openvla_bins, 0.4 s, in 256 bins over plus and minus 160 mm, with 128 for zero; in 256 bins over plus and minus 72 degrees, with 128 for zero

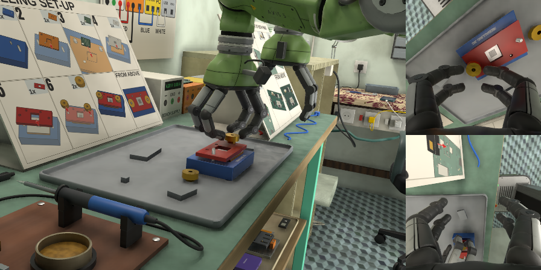R 155 -53 839, -8 97 24, 91 17 -37, 94, tips 18 -55 146, 18 55 147, -18 55 147, -18 -55 147. L 41 5 735, -9 96 25, -85 6 -52, 30, tips 18 23 130, 18 -23 130, -18 -22 130, -18 23 130. Base. Camera 222, 8 -97 -24

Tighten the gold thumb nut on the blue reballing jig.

128 128 128 128 128 128 190 128 128 128 128 128 128 128 128 128 128 128 128 122 130 118 135 44 107 62 128 128 128 128 128 128 128 128 128 128 128 128 128 128 128
